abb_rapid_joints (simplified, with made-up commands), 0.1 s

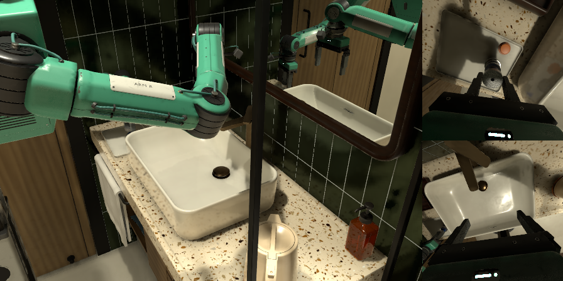R joints 69 8 -70 81 -114 102 -113, 607 45 1178, 0 0 -100, 0 -100 0, 110. L joints -10 38 0 102 36 -89 23, 407 464 914, 0 1 -100, 27 -96 -1, 45. Torso joints 898. Base. Camera 138 -1040 1746, 33 78 -52, 91 -41 -3
T_ROB_R: MoveAbsJ [68.7,7.6,-70.3,80.9,-114.1,102.0,-113.0], v10, fine, tool0;
T_ROB_R: g_MoveTo 110.0;
T_ROB_L: MoveAbsJ [-10.0,37.7,0.1,101.9,36.4,-89.4,22.7], v10, fine, tool0;
T_ROB_L: g_MoveTo 44.7;
Set_torso [898.5];
Set_base [0.0,0.0,0.0];

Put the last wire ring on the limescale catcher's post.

T_ROB_L: MoveAbsJ [-9.8,37.4,-0.2,101.3,36.2,-88.9,22.6], v30, fine, tool0;
T_ROB_L: g_MoveTo 40.8;
